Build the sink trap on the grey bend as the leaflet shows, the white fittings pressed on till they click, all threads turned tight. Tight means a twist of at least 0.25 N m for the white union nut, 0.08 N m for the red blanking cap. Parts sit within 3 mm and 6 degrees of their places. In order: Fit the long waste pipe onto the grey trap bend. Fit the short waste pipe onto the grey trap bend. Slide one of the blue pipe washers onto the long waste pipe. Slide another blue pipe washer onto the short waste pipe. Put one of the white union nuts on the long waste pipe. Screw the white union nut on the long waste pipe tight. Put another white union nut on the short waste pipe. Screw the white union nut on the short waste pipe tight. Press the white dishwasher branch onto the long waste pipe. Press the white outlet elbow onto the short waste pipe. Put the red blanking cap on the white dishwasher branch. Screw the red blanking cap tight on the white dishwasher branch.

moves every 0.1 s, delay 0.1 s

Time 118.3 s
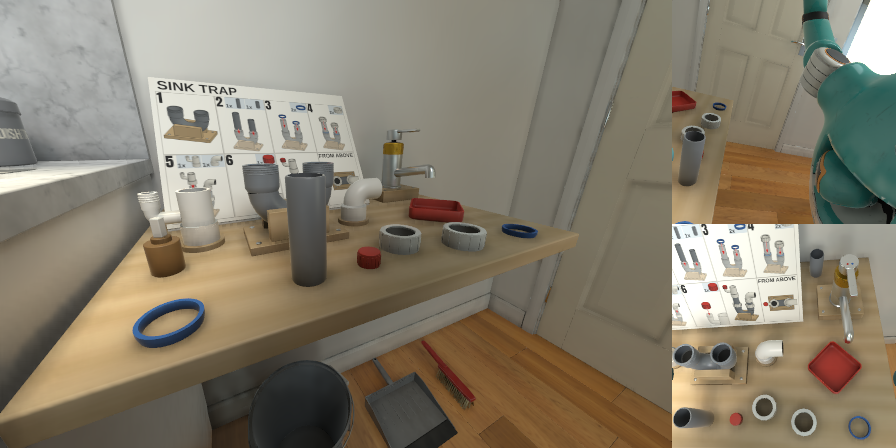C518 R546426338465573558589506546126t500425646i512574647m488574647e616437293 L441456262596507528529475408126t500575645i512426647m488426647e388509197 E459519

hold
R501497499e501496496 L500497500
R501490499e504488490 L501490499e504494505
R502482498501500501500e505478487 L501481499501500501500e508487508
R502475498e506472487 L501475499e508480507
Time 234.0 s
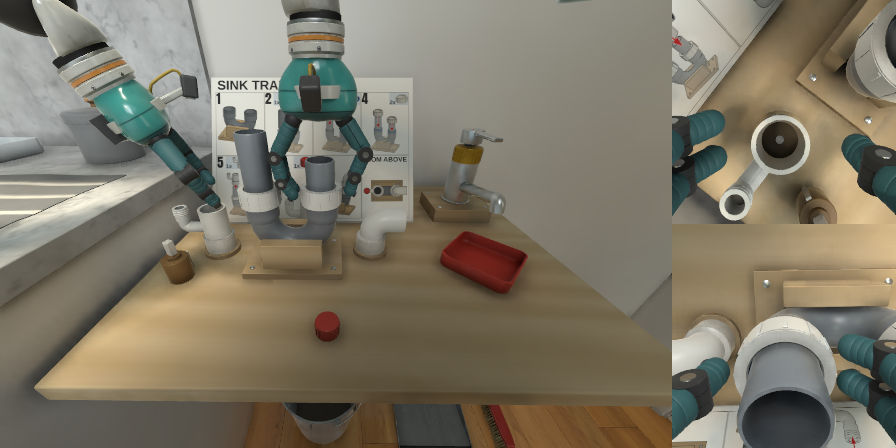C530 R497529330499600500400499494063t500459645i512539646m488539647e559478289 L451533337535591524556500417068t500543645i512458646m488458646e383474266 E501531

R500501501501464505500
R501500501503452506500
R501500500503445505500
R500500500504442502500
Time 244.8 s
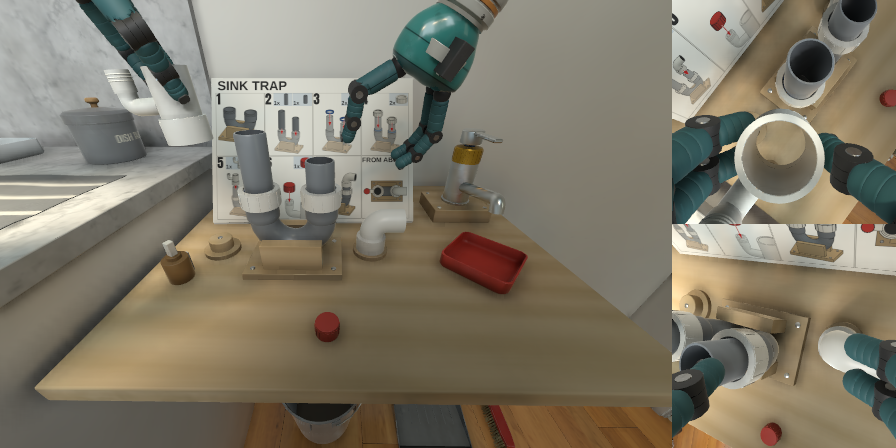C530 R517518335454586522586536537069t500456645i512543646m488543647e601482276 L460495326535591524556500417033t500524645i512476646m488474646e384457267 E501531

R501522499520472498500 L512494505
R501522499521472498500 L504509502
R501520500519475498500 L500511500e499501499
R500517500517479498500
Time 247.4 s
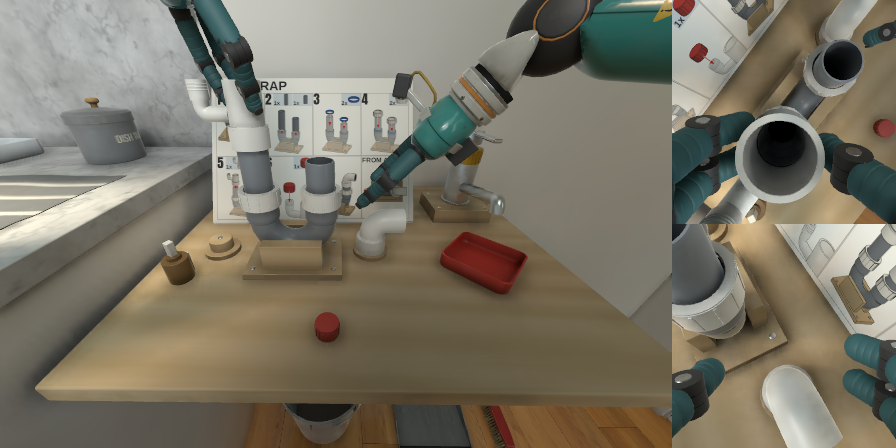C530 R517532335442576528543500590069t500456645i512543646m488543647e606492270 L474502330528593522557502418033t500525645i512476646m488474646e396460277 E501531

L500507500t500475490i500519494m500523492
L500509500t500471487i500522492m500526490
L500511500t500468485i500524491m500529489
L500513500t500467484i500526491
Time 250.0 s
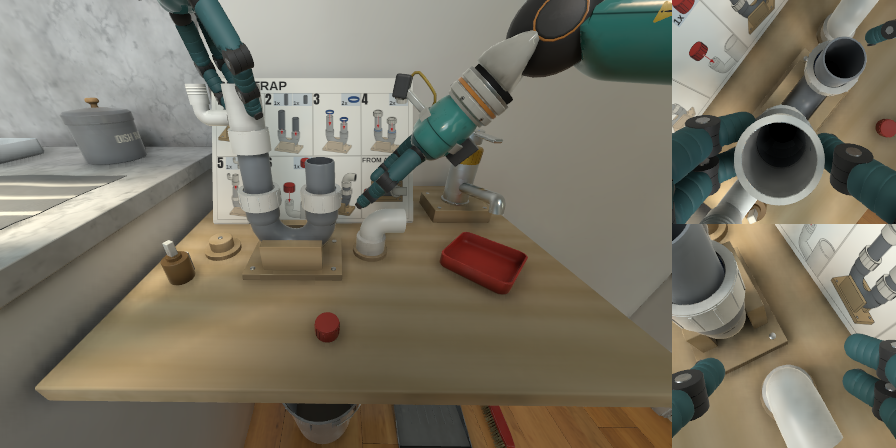C530 R517532335442576528543500590069t500456645i512543646m488543647e606492270 L474503330528593522557503418032t500524644i512476646m488474646e396460277 E501531

hold
hold
L500500500500500500500
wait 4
R501511499t500504500i500498500m500498500 Lt500480493i500515496m500516496
R502522499t500514499i500489499m500490499 Lt500498500i500502500m500502500
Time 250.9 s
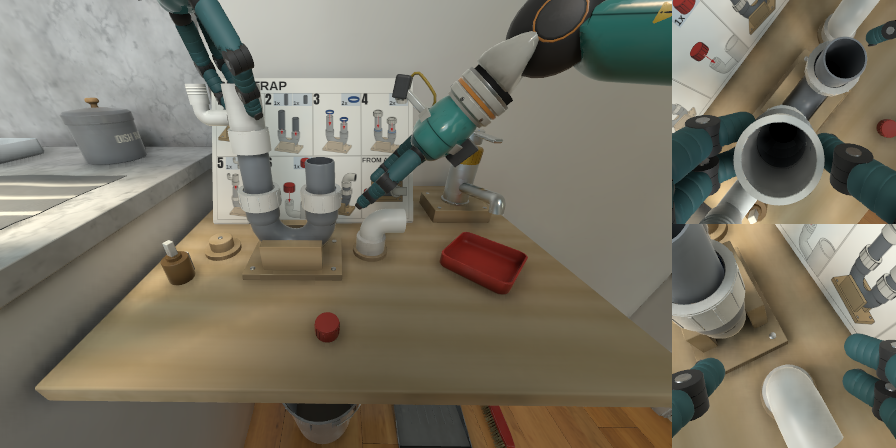C530 R517534335442576528543500590069t500457645i512543646m488543647e606493269 L474503330527593523557503418033t500524644i512476646m488474646e396460277 E501531

R502526499499500500500t500505500i500496500m500496500 Lt500501500i500499500m500499500
R501525500t500516497i500486498m500486498 Lt500502500i500498500m500498500
R500525500t500494501i500503501m500502501 Lt500503500i500497500m500497500
R500525500 Lt500507500i500492500m500493500
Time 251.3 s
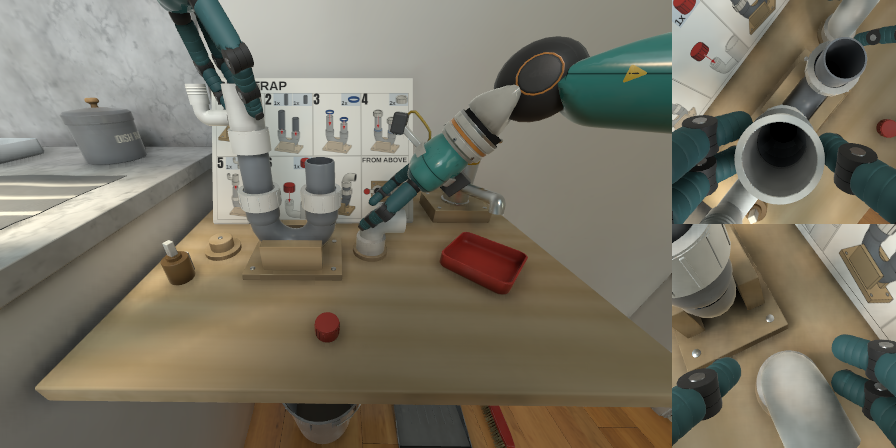C530 R518546335442577527543501590046t500469644i512532646m488533646e605498268 L474503330528593523557503418038t500528645i512473646m488471647e396460277 E501531

R500522499i500507501m500507501 Lt500511500i500490500m500491500
R500520499t500496500 Lt500508500m500494500
R500514500
R500509500
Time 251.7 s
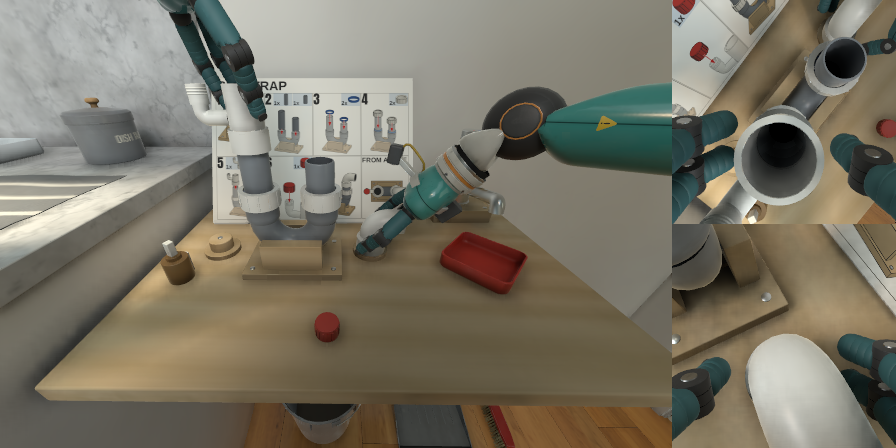C530 R517554335442577527543501590062t500460646i512539647m488539647e603502267 L474503330528593523557503418056t500537645i512464646m488464647e396460277 E501531

R500504500
hold
R500500500
hold
Rt500504500i500496500m500496500 L500498500
Rt500512500i500488500m500488500 L500485500499500499500
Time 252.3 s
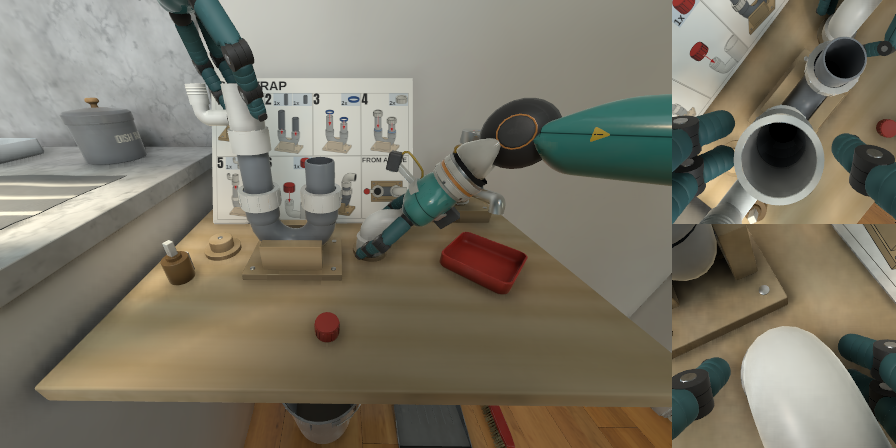C530 R518555335442577527543501590063t500460645i512539647m488540647e603503267 L474503330528593523557503418056t500537645i512464646m488464647e396460277 E501531

Rt500512500i500488500m500488500 L500469501499501499500
Rt500512500i500488500m500488500 L500456501500502498500
Rt500503499i500498499m500497499 L499453498501502497500
Rt500516495i500489497m500487496 L495468486502503494500
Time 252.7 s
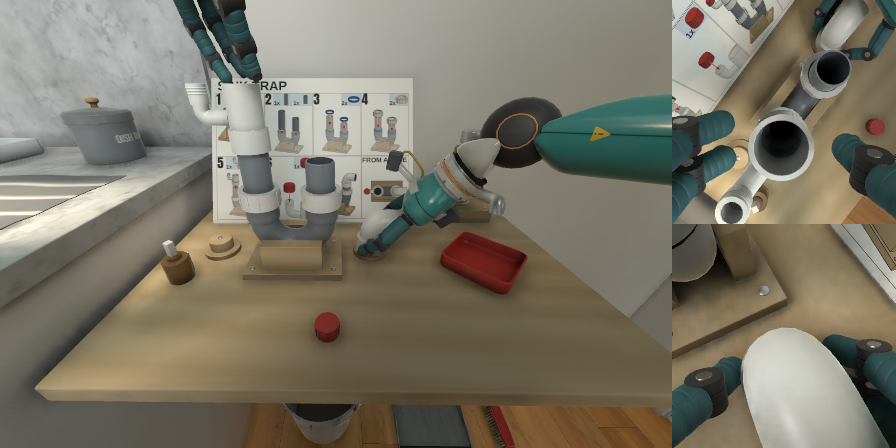C530 R518555335442577527543500590043t500469646i512529647m488531648e603503266 L474488330530593522556501417056t500537645i512464646m488464647e397453277 E501531

Rt500529488i500479493m500476492 L492491474503504493500
Rt500534485i500474491m500471490 L490515466503504493500
Ri500474491 L490531464503504494500
Rt500534485i500472490m500469489 L492539464502504494500
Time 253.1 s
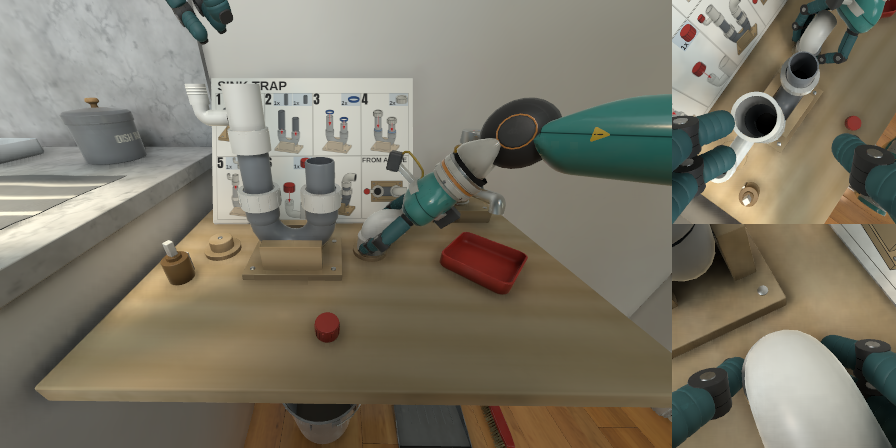C530 R518555335442577527543500590040t500472644i512528646m488531647e603503267 L471488318540588524551500414056t500537645i512464646m488464647e384457266 E501531

L496540465502503494500e473514471
R500500499500500500500 L502543469502503494500e481514477
L510545473503504494500
R500495499 L518544478503504494500
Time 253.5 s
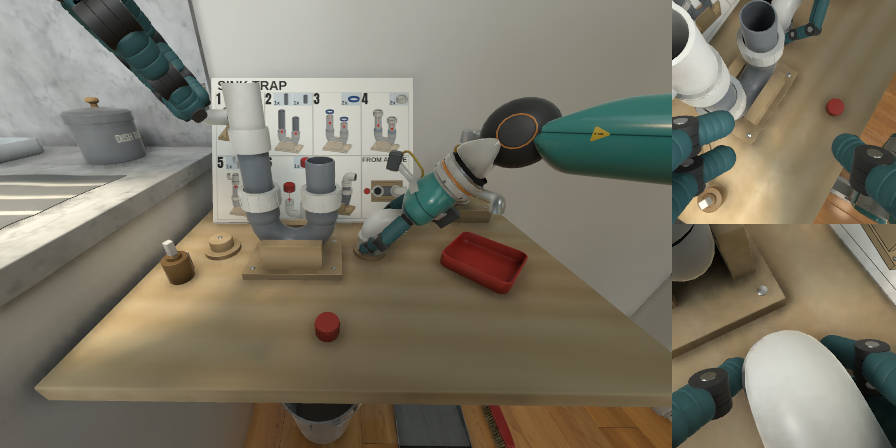C530 R518555335442577528543500590040t500472644i512528646m488531646e603503267 L471506304549583525547499412056t500537645i512464646m488464647e375464256 E501531

R500489499 L525544483503503494500
R500478498 L532542489503503494500
R502470497 L535540494503503494500
R505464488 L537539497503502495500
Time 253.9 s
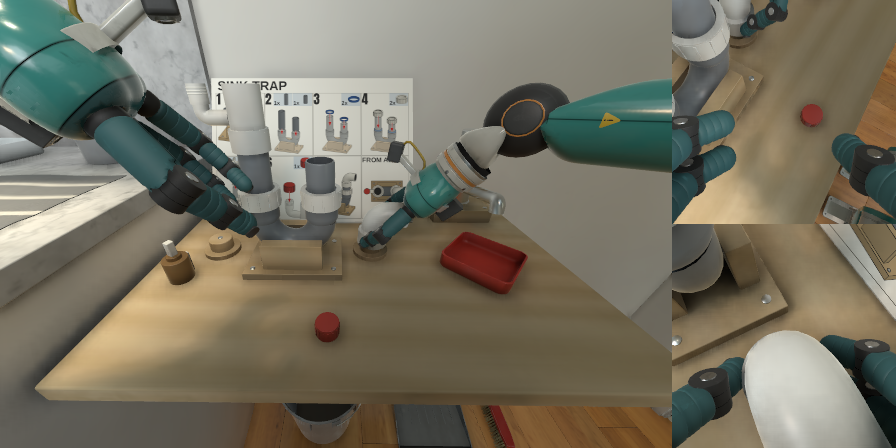C530 R518548334442577527543500590040t500472644i512528646m488530646e605499267 L483525297558577525541499409056t500537645i512464646m488464647e379480260 E501531

R508462479 L536539497502502495500
R506461477 L528538497502502495500
R501460480 L518537498502502496500
R491459488 L509530499502501498500
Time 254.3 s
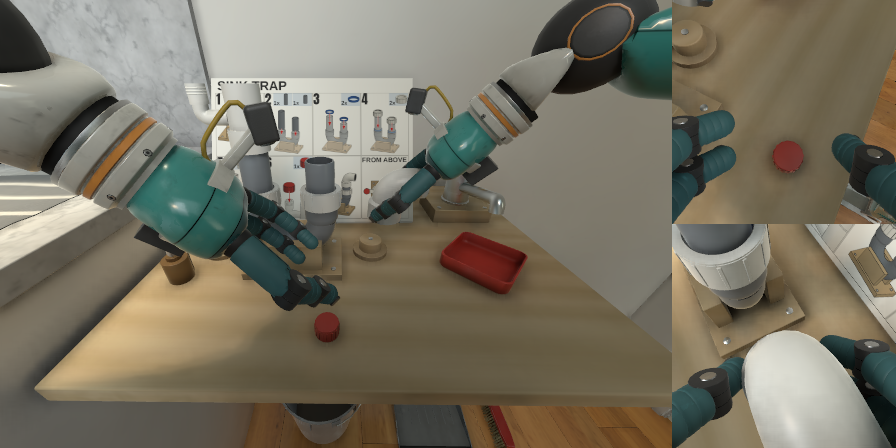C530 R520532326442577528543500590040t500472644i512528646m488530646e613490265 L497541296564572526538499408056t500537645i512464646m488464647e387498262 E501531

R483460496 L503521500501500499500
R479464502 L500511501501500499500
R479471505 L500504500
R483481505
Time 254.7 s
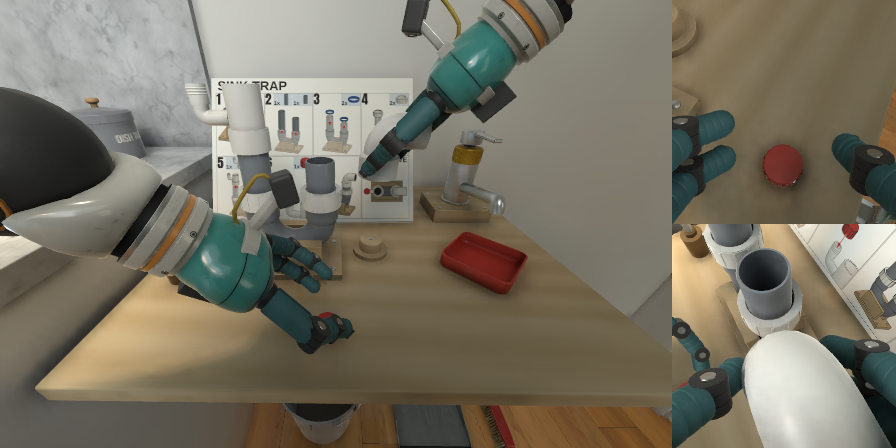C530 R513515324442577528543500590040t500472644i512528646m488530646e608483271 L498549296566570526537500407056t500537645i512464646m488464647e388502260 E501531

R489491503
R495497502
hold
hold
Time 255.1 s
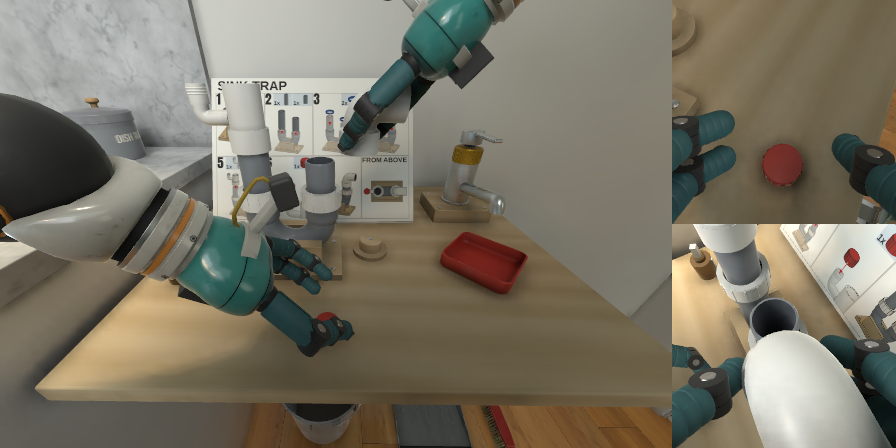C530 R509511326442577527543500590040t500472644i512528646m488530646e605482274 L499549296566570526537500407056t500537645i512464646m488464647e388502260 E501531

R490501502500499500500 Lt500496500i500504500m500504500
R480503505499499499500 Lt500495500i500505500m500505500
R474505507499499499500
R473506507499499499500 Lt500496500i500503500m500504500
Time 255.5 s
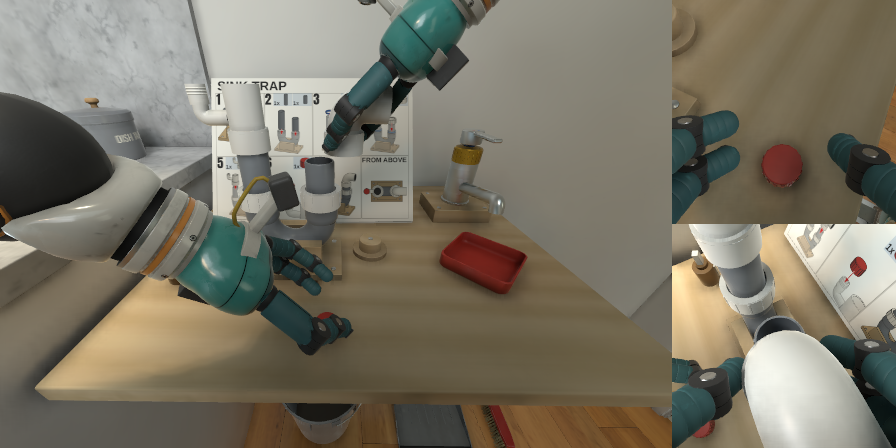C530 R502513328442577526542501591040t500472644i512528646m488530646e599483277 L499549296566570526537500407048t500533645i512467646m488468647e388502260 E501531

R482509504 Lt500487497i500510498m500511498
R493512501 Lt500496500i500503500m500503500
R499513500 Lt500503501i500499501m500498500
R500512500 Lm500495501
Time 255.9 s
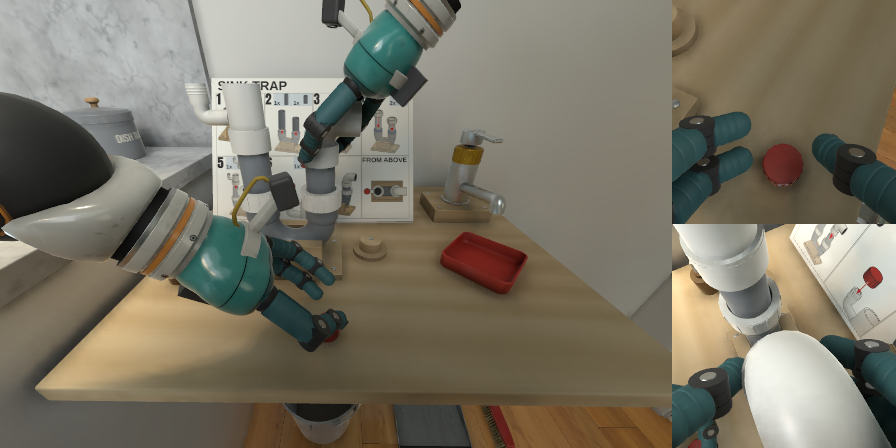C530 R497517329442578525541501591040t500472644i512528646m488530646e594485279 L499549296566570526537500407038t500527645i512472646m488472646e388502261 E501531

R500508500
Li500499500
hold
hold
R500501500
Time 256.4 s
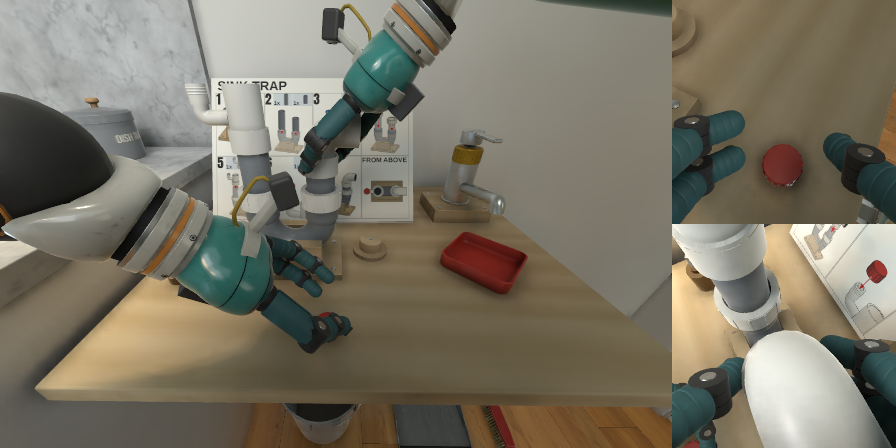C530 R497519329442578525541501591040t500472644i512528646m488530646e594486279 L499549296566570526537500407046t500532646i512469647m488469647e388502261 E501531

R500504500
R500506500
R500506499
R500507499
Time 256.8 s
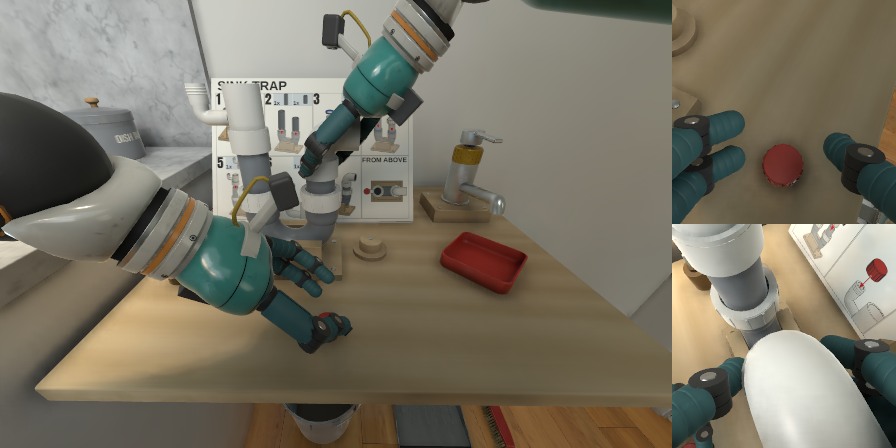C530 R497521329442578526541501591040t500472644i512528646m488530646e594487279 L499549296566570526537500407046t500532646i512469647m488469647e388502260 E501531

R500509499
R500511499
R500513499
R500515499
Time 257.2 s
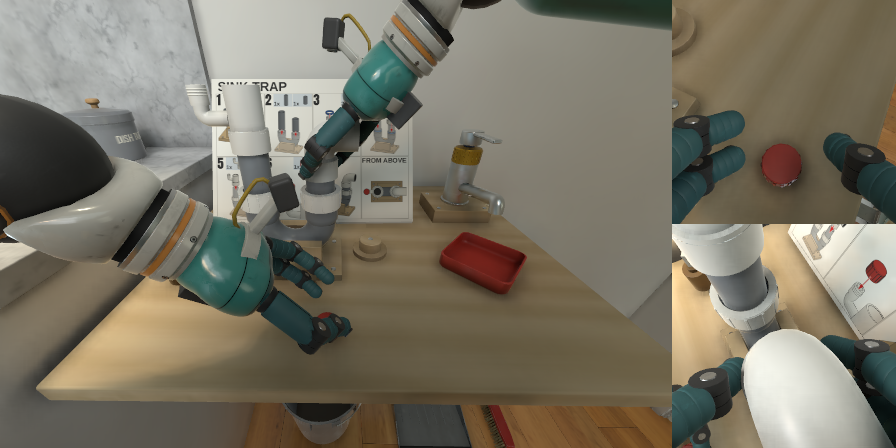C530 R497521330442577526541500591039t500472644i512528646m488530646e594488279 L499549296566570526537500407046t500532646i512469647m488469647e388502261 E501531

R500517499
R500519499m500470491
R500521499
R500501501500500500500 L500501501
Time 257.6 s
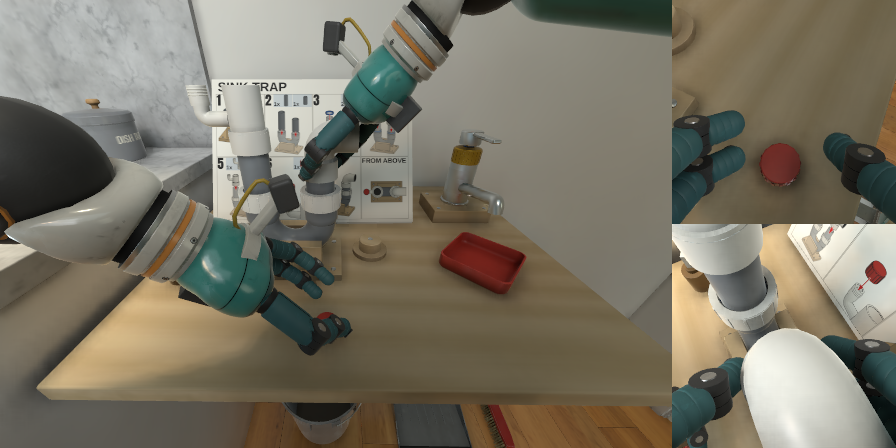C530 R496522330441576527541500591039t500472644i512527646m488530646e594488279 L499550296566570526537500407046t500532646i512469647m488469647e388502261 E501531

R500500501
hold
hold
L499499501
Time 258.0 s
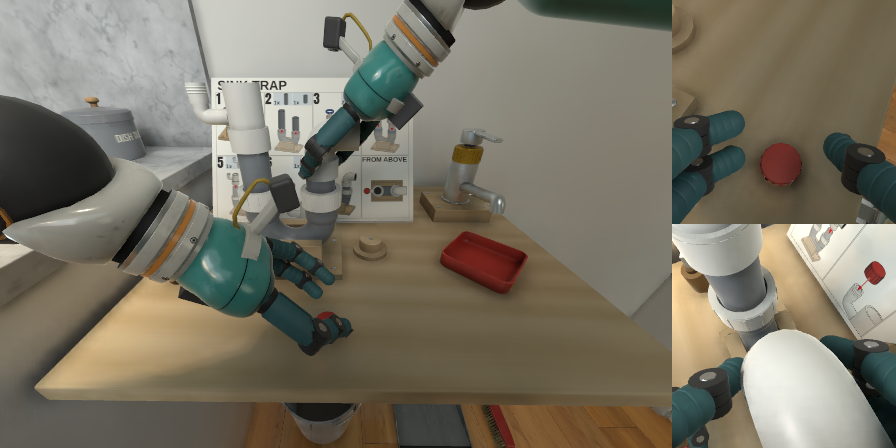C530 R497521330441576527542500591039t500472644i512527646m488530646e595488279 L499549296566570526537500407046t500532646i512469647m488469647e388502261 E501531

hold
hold
R499500501
R499497501
R500496501
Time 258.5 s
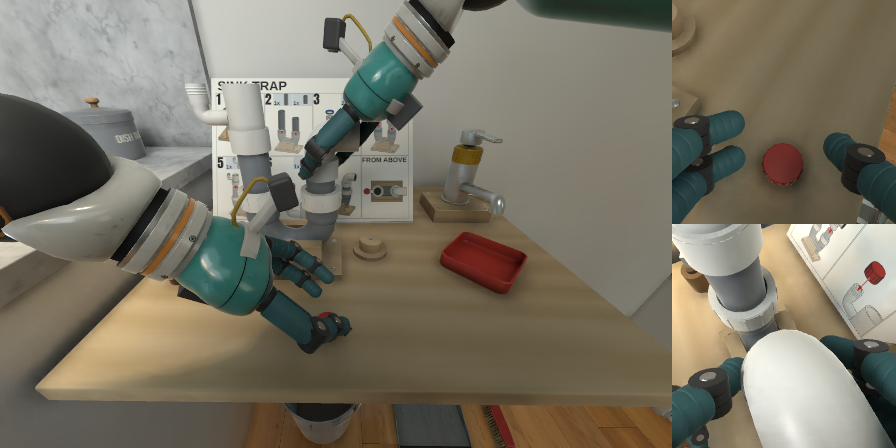C530 R497521330442577527542500591039t500472644i512527646m488530646e594488279 L498549296566570526537500407046t500532646i512469647m488469647e388502260 E501531

hold
hold
R500500500500500500500
hold
hold
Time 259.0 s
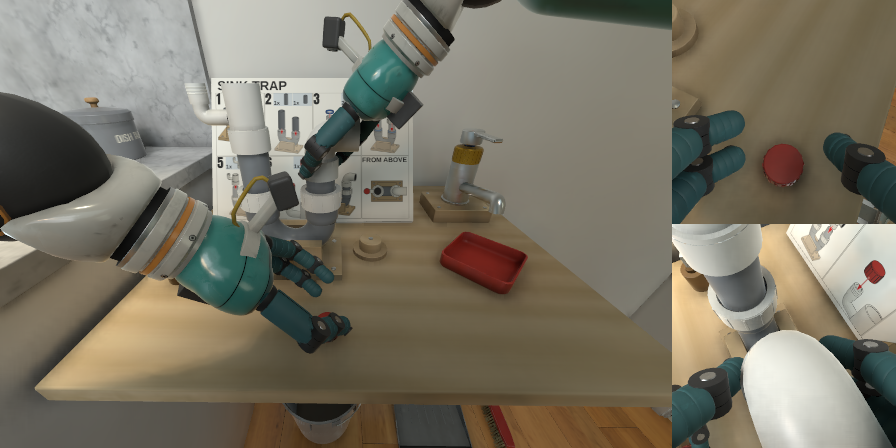C530 R497521329442577527542500591039t500472645i512527646m488530646e594488278 L498549296566570527537500407046t500532646i512469647m488469647e388502260 E501531

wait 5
Rt500531487i500476492m500473492
Rt500515496i500489498m500488498
Rt500499500i500501500m500500501
Rt500498500i500502500m500502500
Rt500498500i500503500m500503500
Rt500497500i500503500m500504500
Rt500491500i500509500m500508500
hold
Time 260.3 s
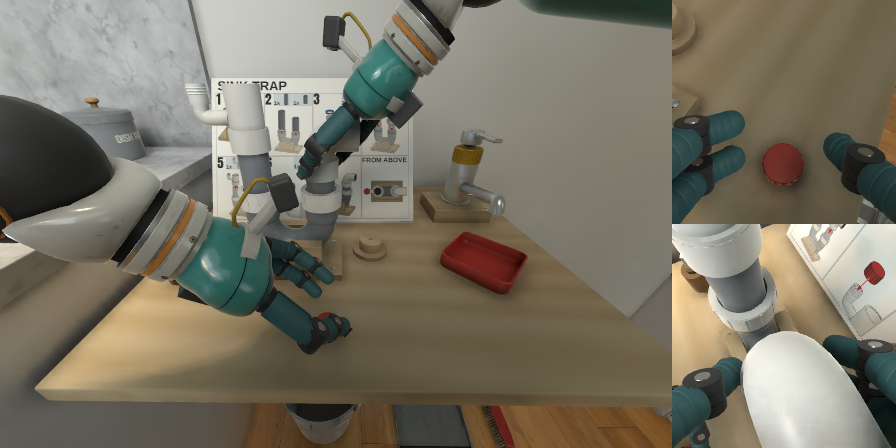C530 R497521330442577527542500591048t500468645i512531646m488534646e595488278 L498549296566570526537500407046t500532646i512469647m488469647e388502260 E501531

Rm500504500
hold
hold
hold
hold
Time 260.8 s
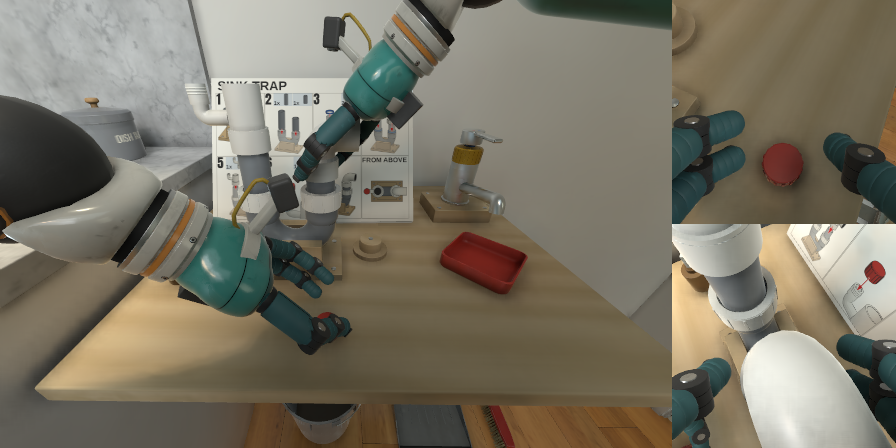C530 R497521329442577527542500591062t500460645i512538646m488539646e594488278 L498549296566570526537500407046t500532646i512469647m488469647e388502260 E501531

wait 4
L501498500495496501500
L501495500489490503500
R500489500 L501492500483484505500
R500473501500500501500 L501491500479478506500
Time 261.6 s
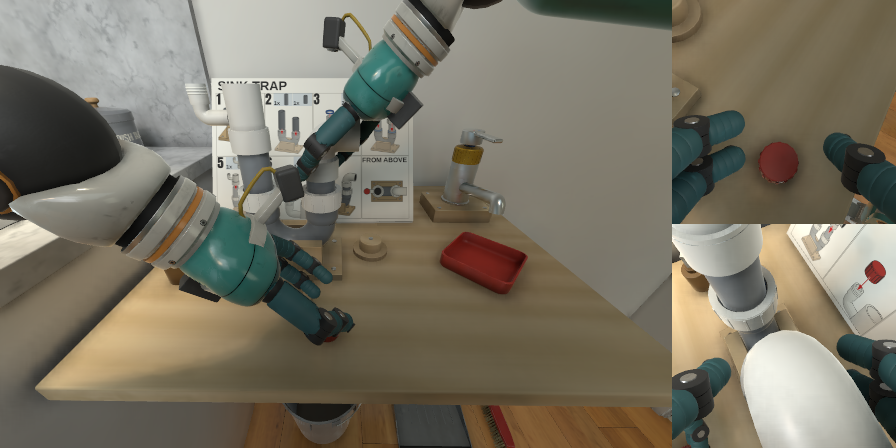C530 R497519329442577527542500591062t500460645i512538646m488539646e594487279 L499548296559577524550488414046t500532646i512469647m488469647e391502263 E501531

R500458501 L501490500478475507500
R500450501 L501490500478474508500
R506450507501503501500 L502491500480473508500
R513455516502507503500 L502493500481472509500
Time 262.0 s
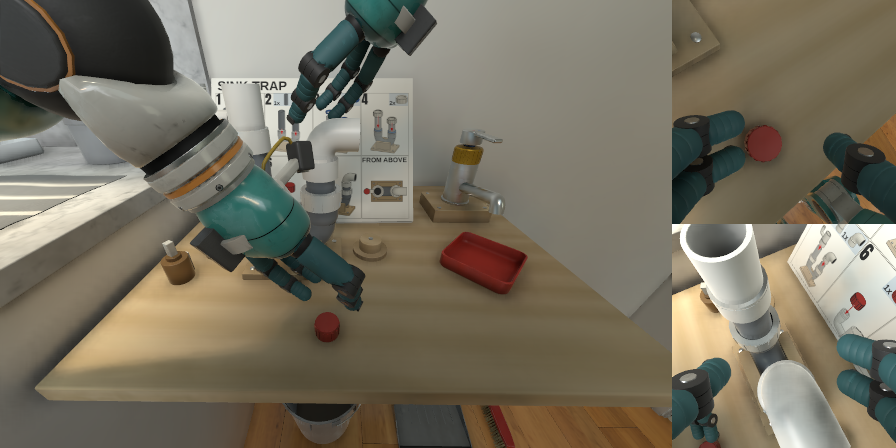C530 R498499331441576528543500590062t500460645i512538646m488539646e595476281 L499544296542589517580472447046t500532646i512469647m488469647e402501271 E501531

R518463521502508504500 L502496500483471510500
R521470524502508504500 L502500501485471511500
R517483520502506503500 L501504501486470511500
R511495514501504502500 L501508500488469512500
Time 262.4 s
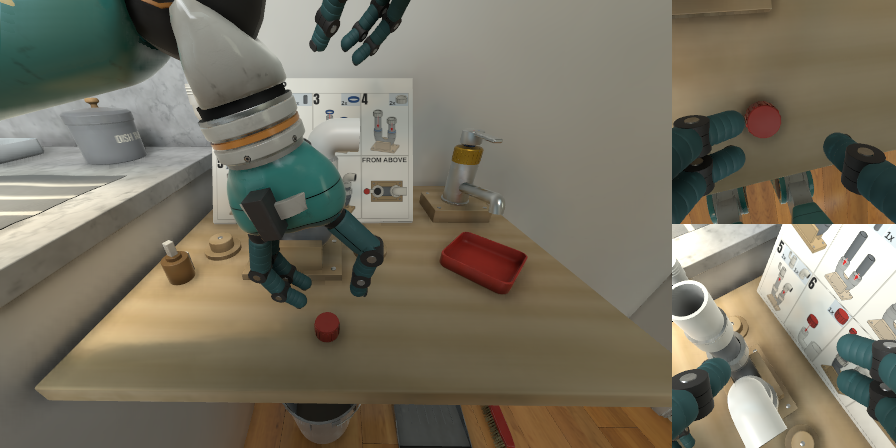C530 R505486340441571537553500585062t500460645i512538646m488539646e597471280 L499544296522597508598479495046t500532646i512469647m488469647e414501278 E501531

R505501507501503502500 L502510500490471512500
L502510500492475511500
R500500500 L501508500495480509500e518496506
L501506500497486507500e511490507
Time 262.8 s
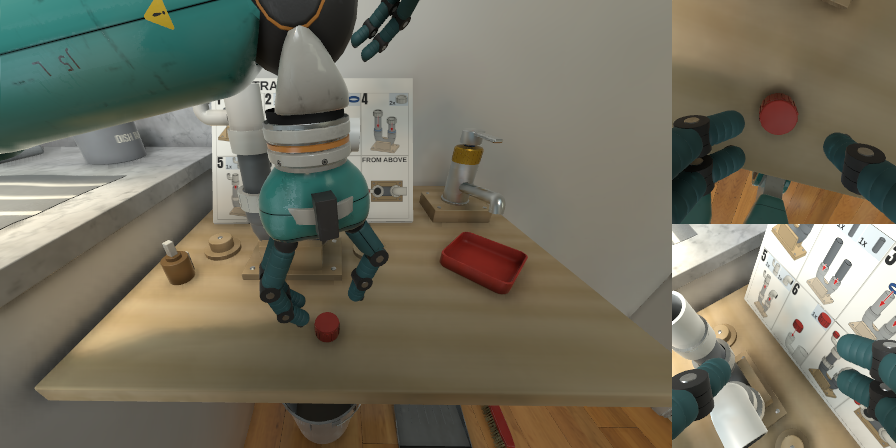C530 R507486342440570539555500583062t500460645i512538646m488539646e598472279 L499548296504600501594496534046t500532646i512469647m488469647e424501281 E501531

L500504500499492504500e506490506
L500502500
hold
hold
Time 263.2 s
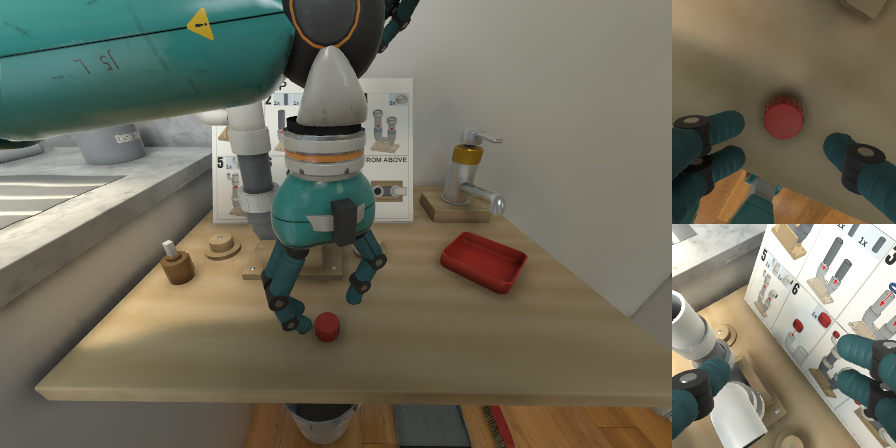C530 R507486342440570539555500583062t500460645i512538646m488539646e598472279 L499549296500600500591500541046t500532646i512469647m488469647e426498283 E501531

L500512501t500498500i500502500m500502500
L501523503499499500500t500496499i500503499m500503499
L501520502t500484496i500512497m500512497
L500510501t500496499i500503499m500503499
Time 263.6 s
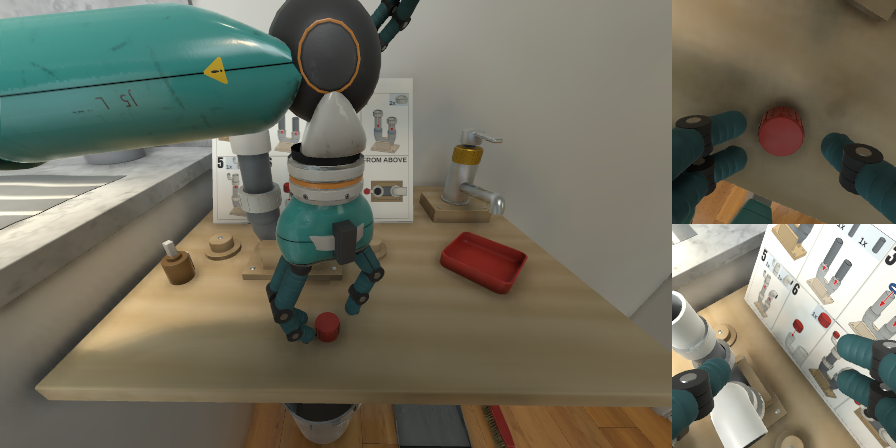C530 R507486342441570539555500583062t500460645i512538646m488539646e598472279 L499556297500600499591500541037t500527645i512473646m488473646e426501281 E501531

L500505500t500485496i500512498m500512498
Lt500506502i500497502m500497502
Lt500506502
Lt500510503m500494502
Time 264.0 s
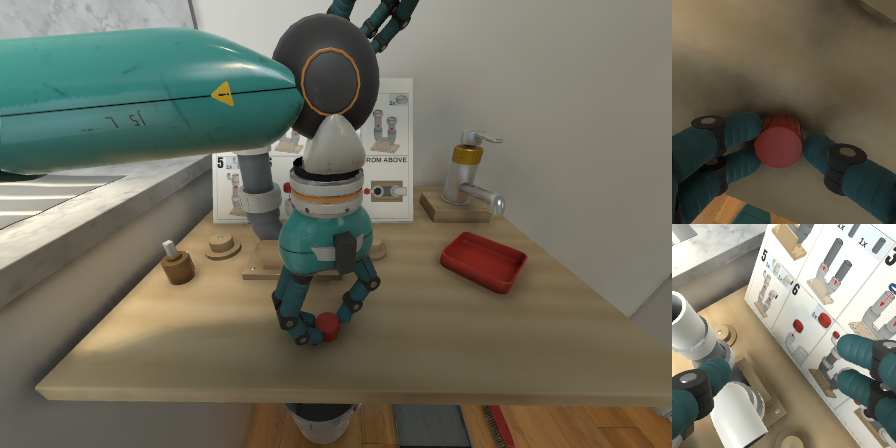C530 R507486342441570539555500583062t500460645i512538646m488539646e598472280 L499557297500600499591500541031t500524645i512476646m488476646e426502281 E501531

Lt500497501i500504500m500503500
Lt500488500i500512500m500512500
Li500512500
Lt500498499i500502499m500502499
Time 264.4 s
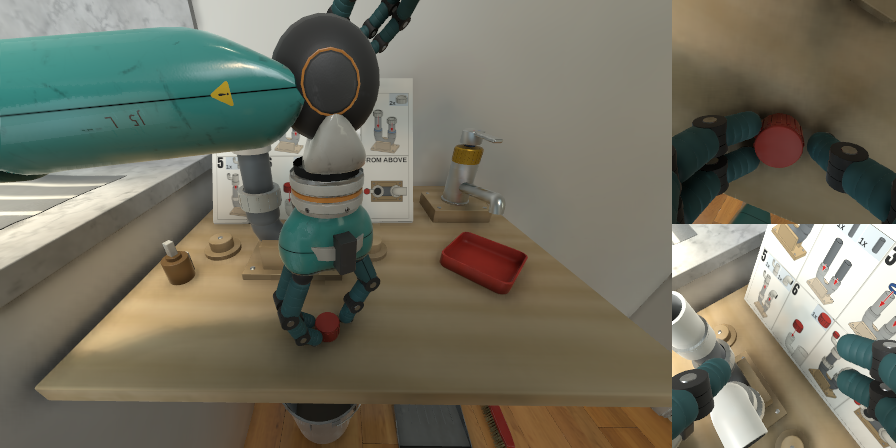C530 R507486342441570539555500583062t500460645i512538646m488539646e598472280 L499557297500600499591500541021t500520646i512482647m488481647e426502281 E501531

Lt500494497i500504498m500504498
Lt500487494i500509496m500509496
L500498500t500483493i500512496m500512496
L499488500500496500500
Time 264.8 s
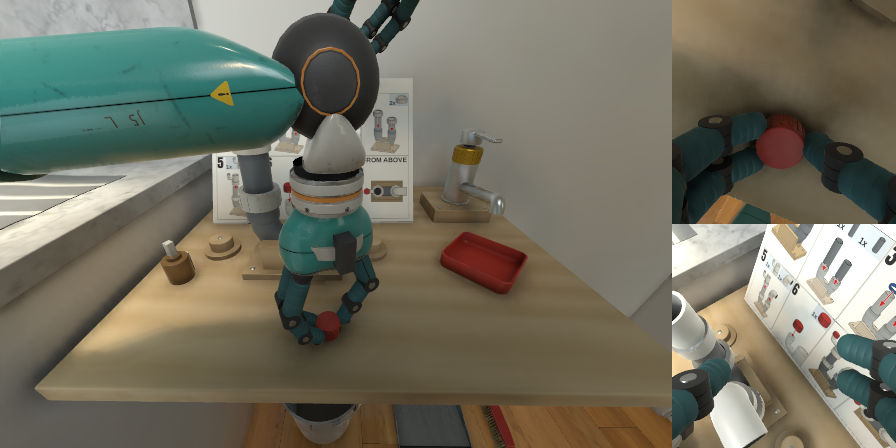C530 R507486342440570539555500583062t500460645i512538646m488539646e598472279 L499557297500600499591500541019t500518644i512482646m488481646e426502281 E501531

L497477500500489500500i500513495m500513495
L486467500500479501500e487483505
L474460501500471501500e475472505
L466458501500467500500i500512496e467464503
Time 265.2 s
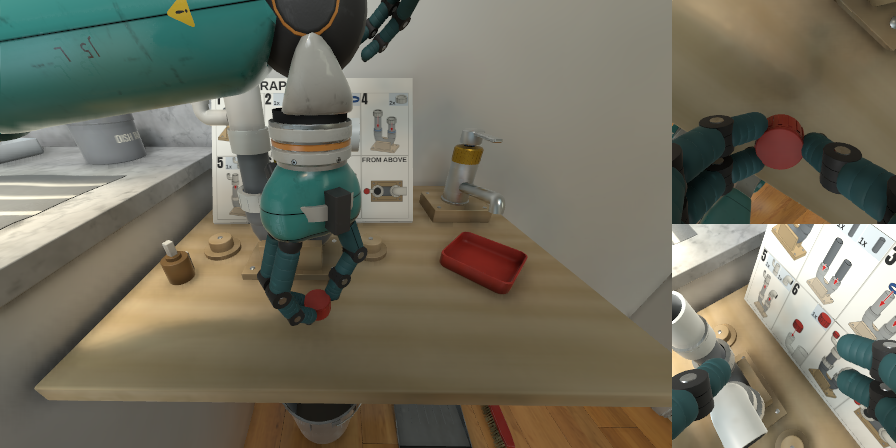C530 R507486342440570539555500583062t500460645i512538646m488539646e598472279 L493543297500600500575500566019t500518644i512483646m488482646e420494283 E501531

L463460501500466501500e464460500
L463461502500466501500e465461496
L464459504500466501500e468465493
L468459507499466501500e473462492
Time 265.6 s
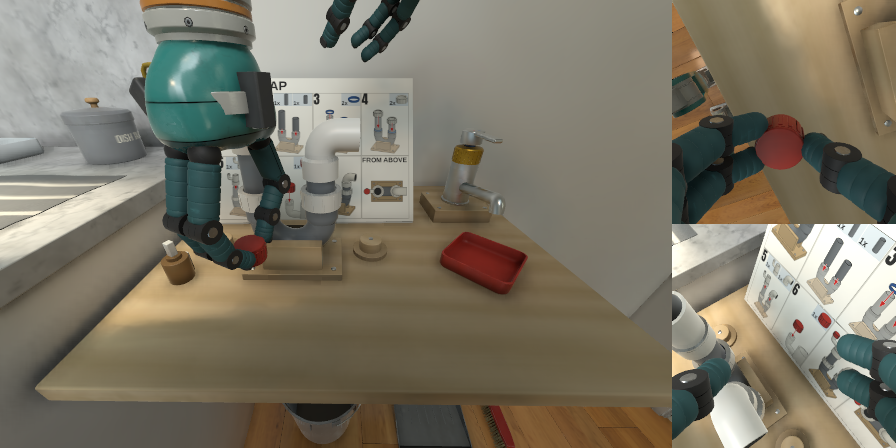C530 R507486342440570539555500583062t500460645i512538646m488539646e598472279 L477525298500600501532499595019t500518644i512483646m488482646e405478281 E501531

L472460511499465500500e479464492
L478458517500465500500e487468494
L483459521499465501500e494465496
L488459527499465501500e502465499
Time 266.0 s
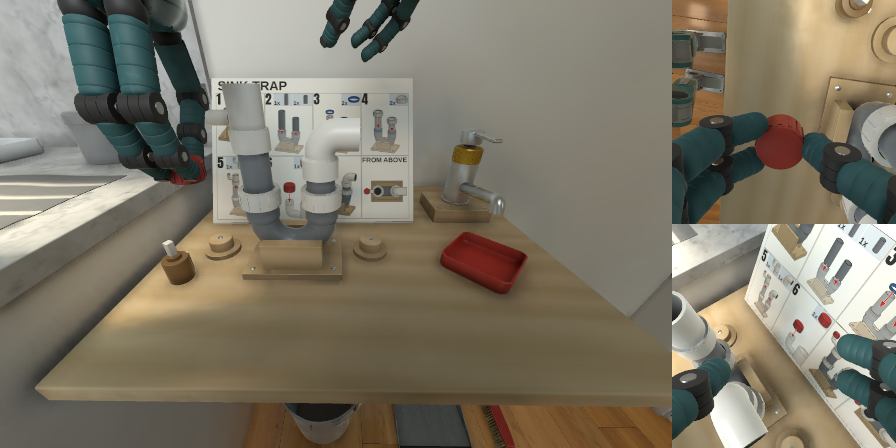C530 R507486342440570539555500583062t500460645i512538646m488539646e598472280 L467507305500600500479500598019t500518644i512483646m488482646e398462279 E501531

L493459531500465501500e508466501
L497461535500466501500e515467504
L500461537500467501500e520466505
L501464537500466501500e524469505
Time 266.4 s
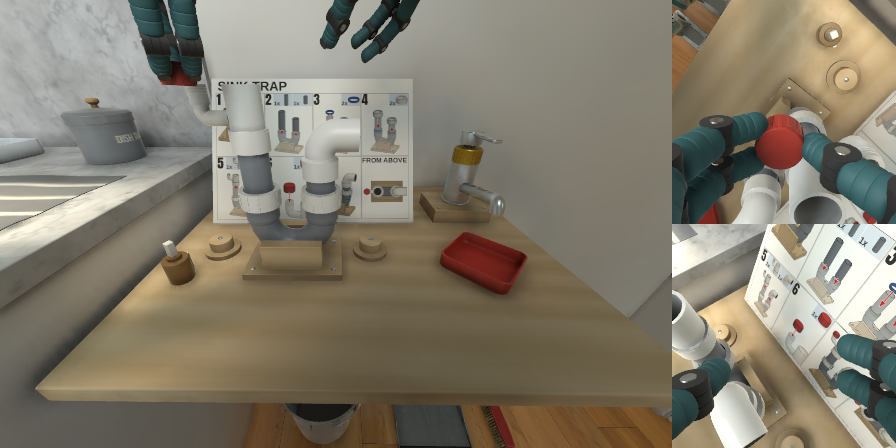C530 R507486342441570539555500583062t500460645i512538646m488539646e598472279 L465489320500600499433501574019t500518644i512483646m488482646e404447280 E501531

L502471535500466501500e525478506
L501491526501470501500
L500513517501474501500
L500520509501482500500
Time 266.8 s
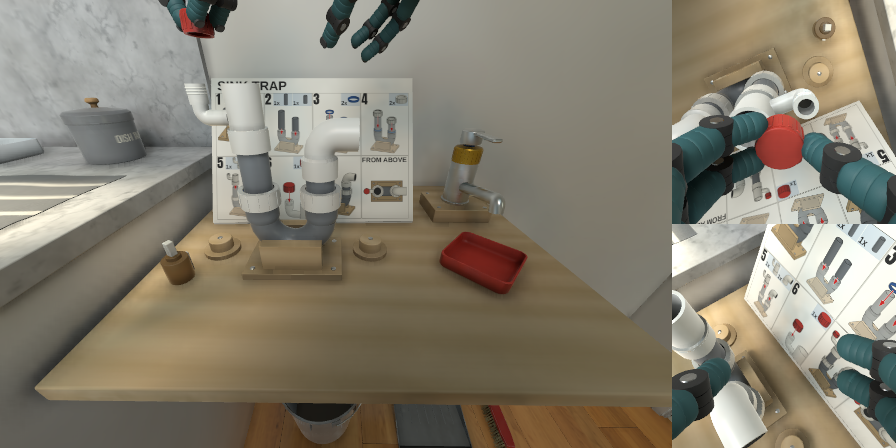C530 R507486342441570539555500583062t500460645i512538646m488539646e598472280 L465485332500600499407500536019t500518644i512483646m488482646e412442282 E501531

L500519503501490500500
L500512500
L500504499500499500500
hold
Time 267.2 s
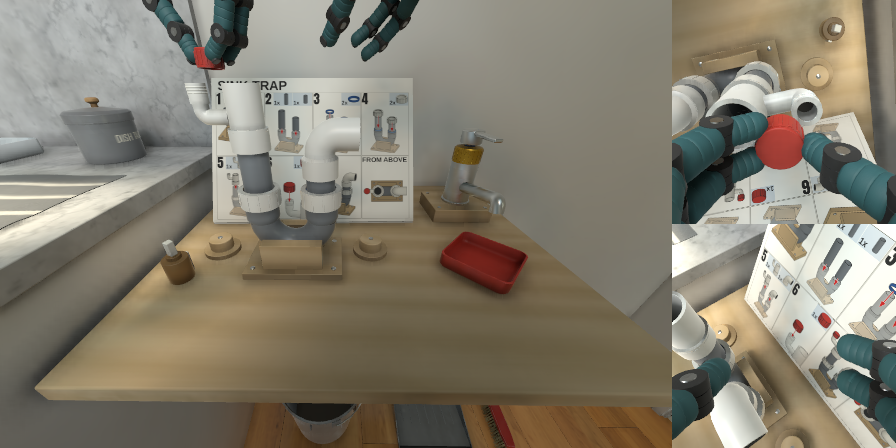C530 R507486342440570539555500583062t500460645i512538646m488539646e598472280 L465490332500600500404500527019t500518644i512483646m488482646e411445283 E501531

hold
L492503498
L485507497501500500500
L487510498
L494511498
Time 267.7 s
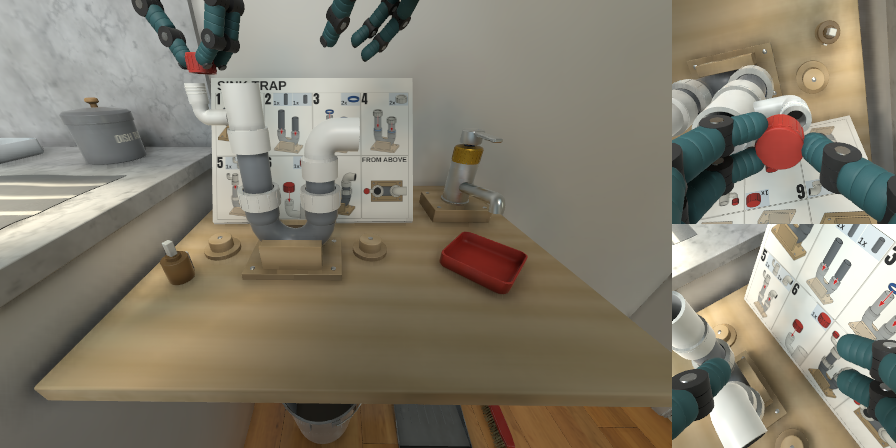C530 R507486342440570539555500583062t500460645i512538646m488539646e598472280 L461492331500600500404500527019t500518644i512483646m488482646e407446281 E501531

L498510499
L500507500
L500504501
hold
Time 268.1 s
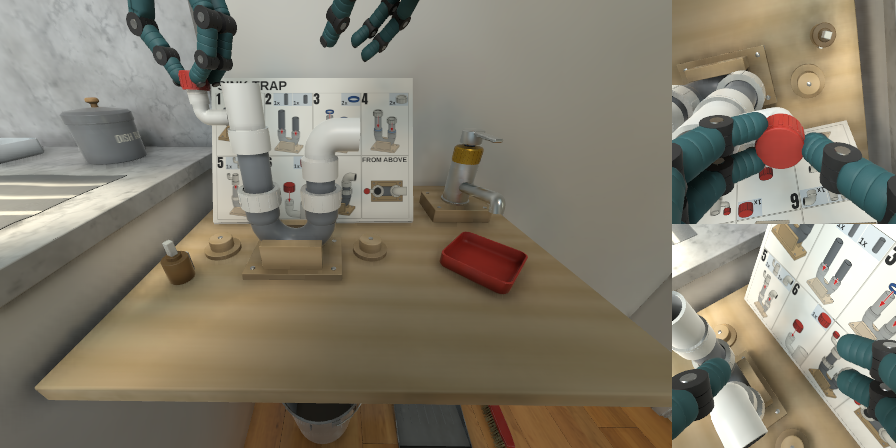C530 R507486342440570539555500583062t500460645i512538646m488539646e598472280 L460495331500600500404500527019t500518645i512483646m488482646e406447281 E501531

hold
hold
L500502502500507500500
L500501502500521500500
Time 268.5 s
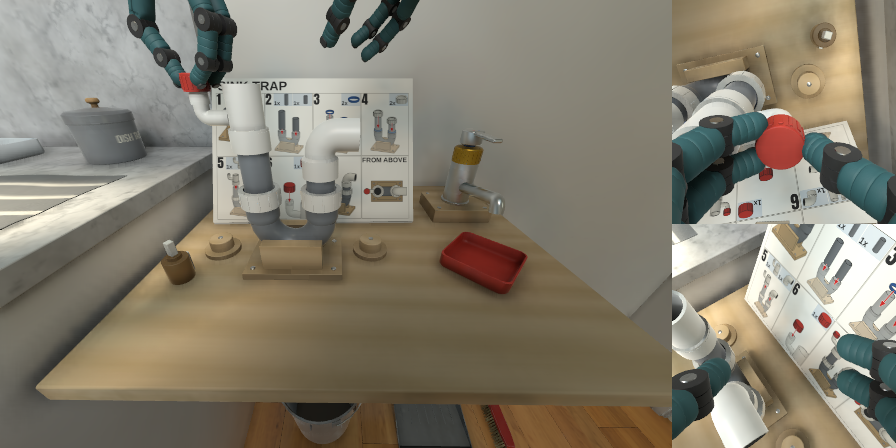C530 R507486342441570539555500583062t500460645i512538646m488539646e598472280 L460495331500600500405500531019t500518645i512483646m488482646e406448281 E501531

L500501501500533500500
L500501501499539499500
L500501501499542499500
L500502501500544500500
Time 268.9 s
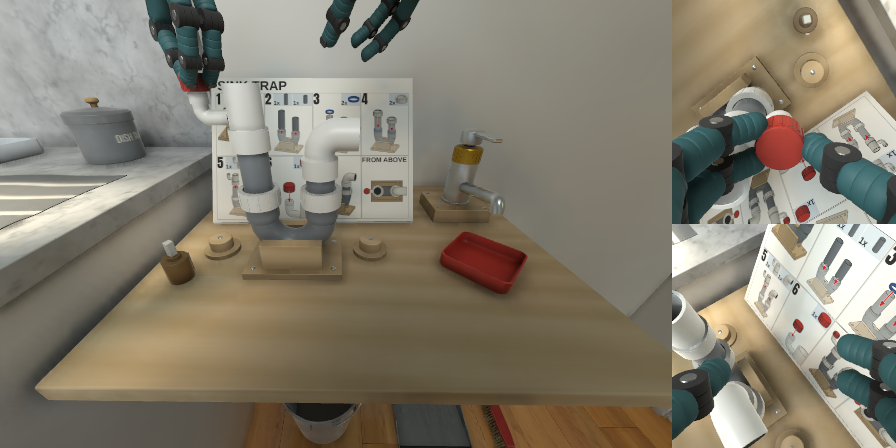C530 R507486342440570539555500583062t500460645i512538646m488539646e598472280 L460495331501600500435501576018t500518644i512483646m488482646e406449281 E501531

L500501501500544500500
L500501501500544500500
L500501500500543499500
L499501500500543499500
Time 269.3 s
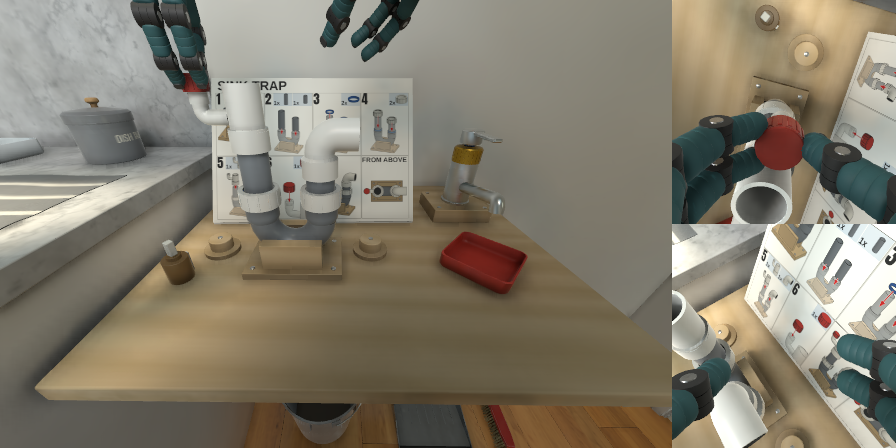C530 R507486342440570539555500583062t500460645i512538646m488539646e598472280 L460496331500600500496500600018t500518644i512483646m488482646e406450282 E501531

L499502500500543500500
L499501500500543500500
L499501500500543500500
L498502500500544500500
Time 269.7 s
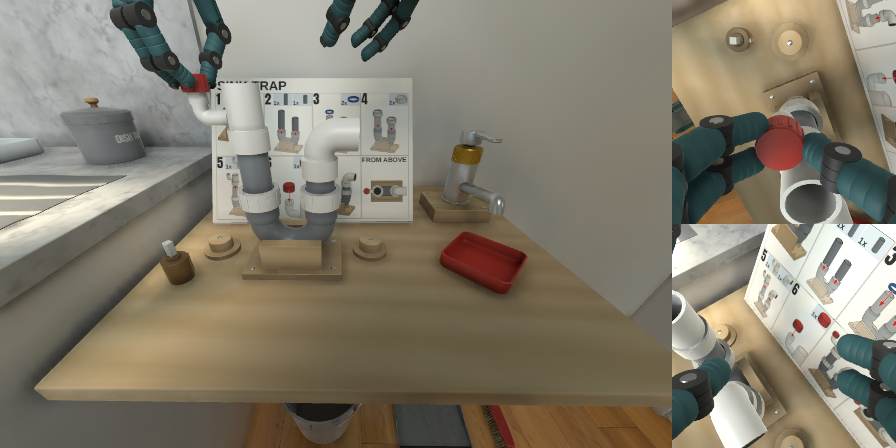C530 R507486342440570539555500583062t500460645i512538646m488539646e598472280 L461496331500600500558500582018t500518644i512483646m488482646e406452282 E501531

L498502500500544499500
L498501501499543499500
L497501501500543500500
L498502501500543500500
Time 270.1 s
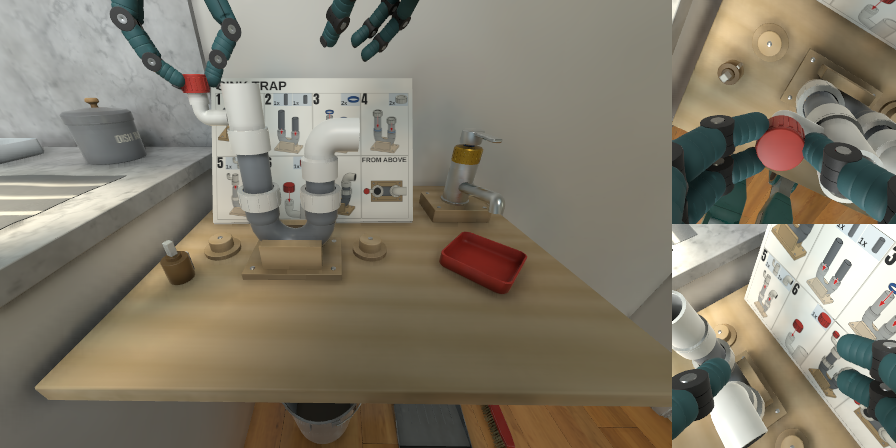C530 R507486342440570539555500583062t500460645i512538646m488539646e598472280 L461496331501600500596499529018t500518645i512484646m488482646e406453282 E501531

L497501501500543500500
L497501501500543500500
L497502501500543500500
L498502502500543500500t500484494m500510497
